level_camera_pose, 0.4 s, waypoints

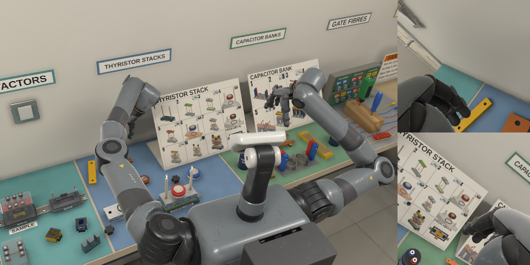R 344 806 1151, 0 100 0, -39 0 92, 96, tips 17 -13 122, 29 106 124, 6 107 125, -18 107 121. L -228 964 1168, 1 100 0, 99 -1 13, 44, tips 17 -17 124, 26 -77 125, 6 -77 125, -13 -40 66. Base. Camera 1126, 4 62 78, 100 -7 0
R586701538500600500461500592096t500500500i500500500m500500500r500500500 L443741542501600500599499513044t500500500i500500500m500500500r500500500 B500500500

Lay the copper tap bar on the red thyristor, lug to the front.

L439768545501600501598499520044
